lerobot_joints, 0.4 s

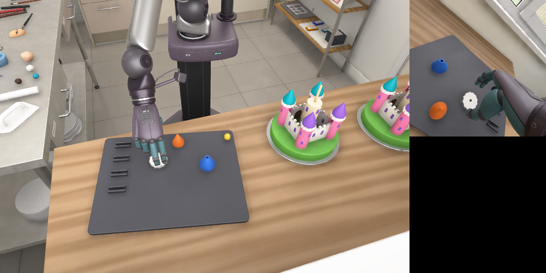R joints 24 36 7 89 30 24 -50, 638 -138 66, 0 0 -100, 99 10 0, 63, tips 15 8 125, 24 86 126, 6 86 125, -10 40 66, -21 39 60. Torso joints 658. Camera 1131 -51 678, -65 5 -76, 9 100 -1
{"j1.pos": 24.2, "j2.pos": 36.5, "j3.pos": 6.5, "j4.pos": 88.7, "j5.pos": 29.6, "j6.pos": 24.1, "j7.pos": -49.8, "grip.pos": 65, "thumb_x.pos": 15.3, "thumb_y.pos": 7.9, "thumb_z.pos": 124.7, "index_x.pos": 23.8, "index_y.pos": 85.5, "index_z.pos": 125.9, "middle_x.pos": 6.1, "middle_y.pos": 85.9, "middle_z.pos": 125.4, "ring_x.pos": -10.0, "ring_y.pos": 40.2, "ring_z.pos": 66.0, "little_x.pos": -21.5, "little_y.pos": 39.1, "little_z.pos": 59.7, "t1.pos": 657.6}

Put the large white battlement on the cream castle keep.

{"j1.pos": 25.8, "j2.pos": 38.3, "j3.pos": 7.7, "j4.pos": 88.2, "j5.pos": 30.1, "j6.pos": 23.0, "j7.pos": -51.6, "grip.pos": 65, "thumb_x.pos": 15.4, "thumb_y.pos": 8.2, "thumb_z.pos": 124.7, "index_x.pos": 23.8, "index_y.pos": 85.3, "index_z.pos": 125.9, "middle_x.pos": 6.1, "middle_y.pos": 86.2, "middle_z.pos": 125.3, "ring_x.pos": -10.0, "ring_y.pos": 40.2, "ring_z.pos": 66.1, "little_x.pos": -21.3, "little_y.pos": 39.1, "little_z.pos": 59.8, "t1.pos": 657.6}
